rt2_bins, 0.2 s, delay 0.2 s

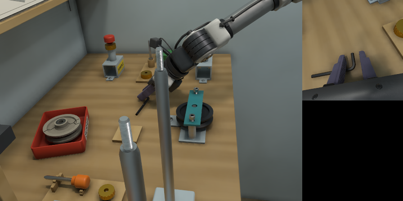R 916 79 16, 70 18 -69, 25 -97 0, 28. Base. Camera 458 613 421, 54 -66 -52, -80 -59 -8

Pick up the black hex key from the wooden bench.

0 128 128 128 128 128 128 254 128 128 128
